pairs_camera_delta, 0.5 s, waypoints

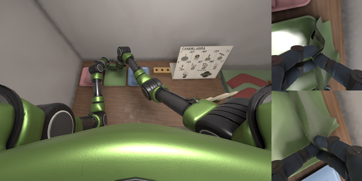R -151 -221 916, -22 -9 97, 28 -96 -2, 0, tips 0 -6 143, 12 4 145, -12 5 145. L -251 -224 906, 1 -5 100, 28 -96 -5, 0, tips 0 4 141, 12 -7 144, -12 -6 144. Base. Head 0 69. Camera 871, 0 -36 -93

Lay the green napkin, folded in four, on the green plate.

R: position x=+1 y=+17 z=+5 rotation rx=-1.0 ry=+0.7 rz=+0.3 thumb thumb_x=+0 thumb_y=+14 thumb_z=-7 index index_x=+0 index_y=-10 index_z=-5 middle middle_x=+0 middle_y=-12 middle_z=-5 | L: position x=+0 y=+17 z=+7 rotation rx=-0.9 ry=+0.7 rz=+0.0 thumb thumb_x=+0 thumb_y=-22 thumb_z=-14 index index_x=+0 index_y=+19 index_z=-10 middle middle_x=+0 middle_y=+18 middle_z=-9 | base forward=+0 left=+0 turn_left=+0.0
